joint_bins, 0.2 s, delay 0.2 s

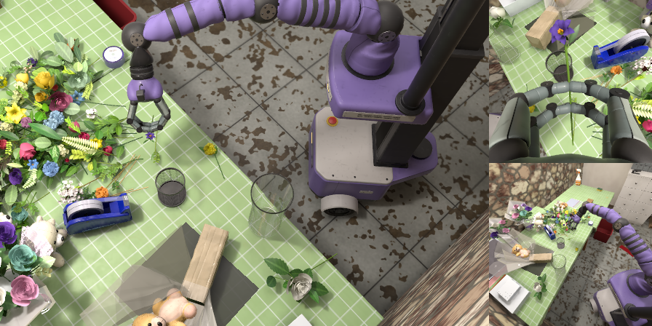R joints -9 67 25 36 20 76 6, 678 350 181, -15 65 -75, 99 15 -7, 0, tips 18 -7 129, 18 5 130, -18 6 130, -18 -6 130. Torso joints 430. Camera 466 1079 1541, -3 -43 -90, -100 -5 6

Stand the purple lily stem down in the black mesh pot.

132 126 145 147 145 107 115 0 128 128 128 128 128 128 128 128 128 128 128 128 128
